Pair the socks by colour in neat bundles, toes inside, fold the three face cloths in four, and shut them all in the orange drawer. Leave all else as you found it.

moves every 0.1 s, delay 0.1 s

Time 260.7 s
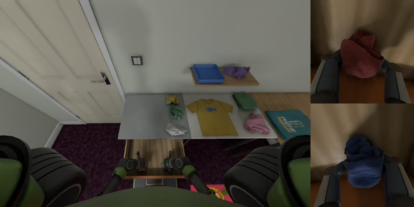C555 R525742267501600500600499492022t500480645i512520647m488519647e576643200 L471742266499600500599501514024t500521645i512480646m488480646e421642198 E500555

hold
Li500500501
Ri500499500
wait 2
Rt500496501i500504501m500504501 Lt500504501i500495501m500496501
Rt500478503i500521503m500521503 Lt500521504i500478504m500478504
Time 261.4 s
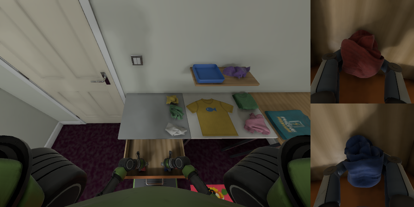C555 R525742266501600500600499492023t500479646i512520647m488519647e576643199 L471742266500600500599500514025t500521645i512480646m488480646e421642197 E500555

Rt500459502i500540502m500540502 Lt500538502i500462502m500459502
Rt500459499i500544499m500542499 Lt500541499i500460499m500457499
Rt500469497i500541495m500532497 Lt500531497i500460495
R500502500i500530492 Li500471493
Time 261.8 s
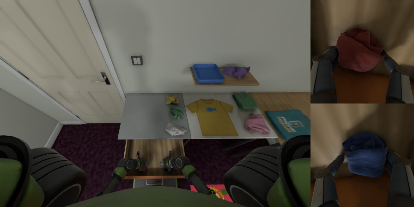C555 R525742266501600500600499492107t500438647i512562648m488561648e577643199 L471742266499600500599501514107t500562647i512439648m488438648e421642197 E500555

Ri500511496 Li500490498
Ri500499500 Li500501500
Ri500493502 Li500506502
hold
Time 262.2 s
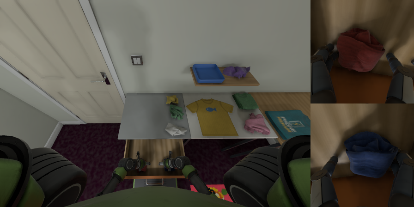C555 R524742266501600500600499492121t500431646i512571645m488567647e576643199 L471742266500600500599500514120t500569646i512430646m488433647e421642197 E500555

hold
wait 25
R500494500 L500495500
R500488500 L500489500
R500481500 L500481500500499499500
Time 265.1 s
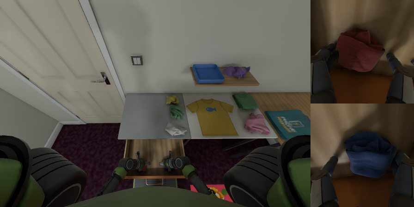C555 R524741267501600500600499492120t500431646i512568646m488567647e577643199 L471741266500600500599500514119t500569646i512432646m488433647e421641197 E500555

R500476500 L500476500
R500472500 L500472500
R500469500500500501500 L500469500
R500468501 L500469501
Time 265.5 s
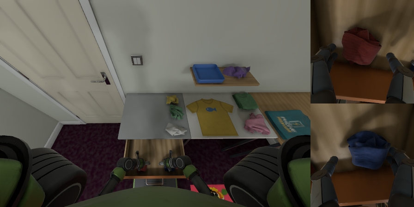C555 R524734266500600500600499492120t500431646i512568646m488567647e578641196 L471734266501600500599499515119t500569646i512432646m488433647e420639193 E500555

R500470500 L500471500499500500500
R500475500 L500475500
R500480501 L500480500
R500487500 L500487500
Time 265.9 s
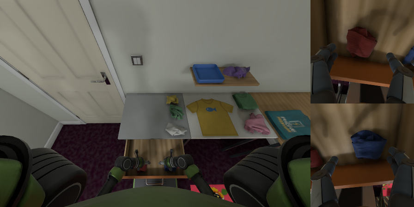C555 R524725267500600500600500492120t500431646i512568646m488567647e579639194 L471725266501600500599499515119t500569646i512432646m488433647e419637191 E500555

hold
hold
hold
hold
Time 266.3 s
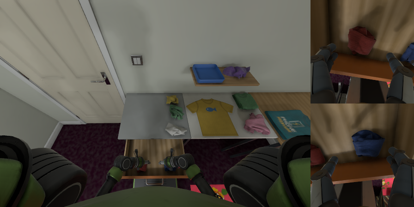C555 R524722267500600500600500492120t500431646i512568646m488567647e579638193 L471722266501600500599500515119t500569646i512432646m488433647e419637190 E500555

hold
R501493504t500504500i500494501m500497500 L500492503t500496500i500505500m500504500
R501485507500501500500t500512500i500487501m500489500 L501484507t500489500i500513500m500512500
R501474511i500487501m500489500 L502474511t500489500m500512500
R501466514500502500500t500511500i500489500m500489500 L504466514t500489500i500512500m500512500
R502460517500502499500t500511500i500489500m500489500 L504460517t500489500i500512500m500512500
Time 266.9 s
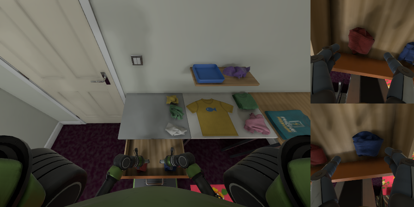C555 R525718268500600500600500492101t500440646i512558647m488559647e577638192 L471718268501600500599499515101t500560646i512442647m488442647e420637190 E500555

R503458520500502499500t500511500i500489500m500489500 L506457519t500489500i500512500m500512500
R505459523500502499500t500511500i500489500m500489500 L508459524500500501500t500489500i500512500m500512500
R508463527500503500500t500511500i500489500m500489500 L510463528t500489500i500512500m500512500
R511469533500504500500t500511500i500489500m500489500 L514470534t500489500i500512500m500512500
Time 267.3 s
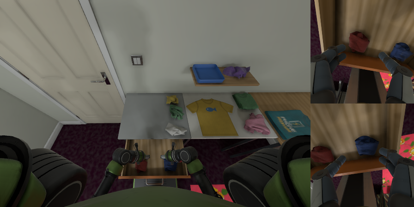C555 R526703275500600500599500489074t500454646i512545647m488546647e570641193 L473703275500600500599500515073t500546646i512457646m488457647e423641194 E500555

R513476537500505500500t500510500i500490500m500489500 L518477539t500489500i500505500m500505500
R515481541500506500500t500508499i500494499m500494499 L521483543500499500500t500495500i500505500m500505500
R516485543500506500500t500503500i500497500m500497500 L523486546t500499500i500501500m500501500
R517486545500506500500t500507498i500494499m500494499 L523488547t500494498i500507499m500507499
